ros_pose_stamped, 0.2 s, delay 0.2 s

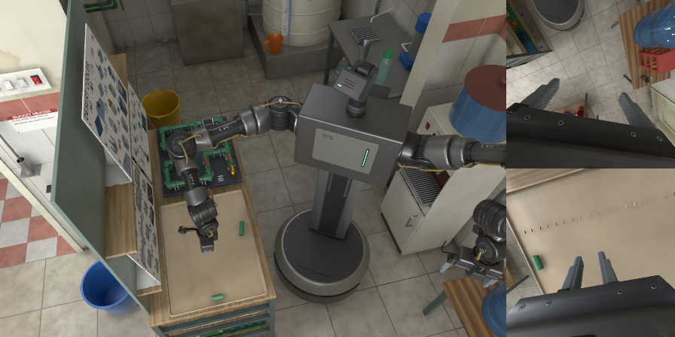R 517 -400 114, 8 -12 -99, -82 -57 0, 29. L 419 446 398, 0 0 -100, 0 100 0, 110. Camera 1038 70 1549, -53 -25 -81, -38 92 -3
right_pose: {position: {x: 0.5166, y: -0.3999, z: 0.1138}, orientation: {x: 0.885, y: -0.460, z: 0.062, w: 0.034}}
right_gripper: {position: 0.0286}
left_pose: {position: {x: 0.4192, y: 0.4463, z: 0.3984}, orientation: {x: 0.000, y: -1.000, z: 0.000, w: 0.000}}
left_gripper: {position: 0.1100}

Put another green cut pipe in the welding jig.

right_pose: {position: {x: 0.5941, y: -0.3365, z: 0.1080}, orientation: {x: 0.883, y: -0.460, z: 0.082, w: 0.041}}
left_pose: {position: {x: 0.4190, y: 0.4463, z: 0.3986}, orientation: {x: 0.000, y: -1.000, z: 0.000, w: 0.000}}
